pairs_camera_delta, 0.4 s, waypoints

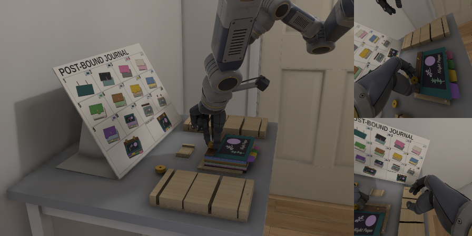R 138 -131 999, -16 99 6, -82 -17 55, 26, tips 15 27 124, 23 67 125, 6 68 126, -10 40 66, -21 39 60. L 92 61 865, 2 94 34, 18 33 -93, 17, tips 16 -27 125, 24 -59 125, 6 -61 125, -10 -40 59, -21 -40 53. Base. Camera 414, -3 -94 -34

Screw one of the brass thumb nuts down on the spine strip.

R: position x=+0 y=+0 z=+0 grip=+1 thumb thumb_x=+0 thumb_y=+0 thumb_z=+0 index index_x=+0 index_y=-1 index_z=+0 middle middle_x=+0 middle_y=+0 middle_z=+0 ring ring_x=+0 ring_y=+0 ring_z=+0 little little_x=+0 little_y=+0 little_z=+1 | L: position x=-1 y=-1 z=+0 rotation rx=+1.8 ry=+50.9 rz=+18.3 grip=-15 thumb thumb_x=-2 thumb_y=-14 thumb_z=-4 index index_x=-1 index_y=+7 index_z=-2 middle middle_x=+0 middle_y=+5 middle_z=-2 ring ring_x=+0 ring_y=-1 ring_z=-2 little little_x=+0 little_y=-1 little_z=-2 | base forward=+0 left=+0 turn_left=+0.0
